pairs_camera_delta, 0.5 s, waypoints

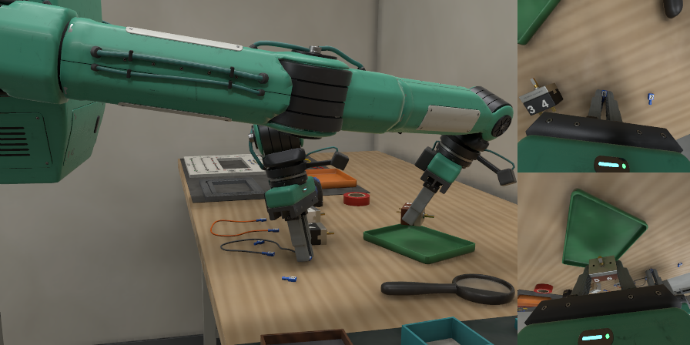R 277 72 980, -44 81 39, -42 20 -88, 45. L 77 135 926, 21 97 10, -42 18 -89, 9. Camera 1150, -1 -98 -20

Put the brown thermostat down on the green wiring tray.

R: position x=+0 y=+0 z=+0 grip=-10 | L: position x=+0 y=+2 z=+0 grip=+19
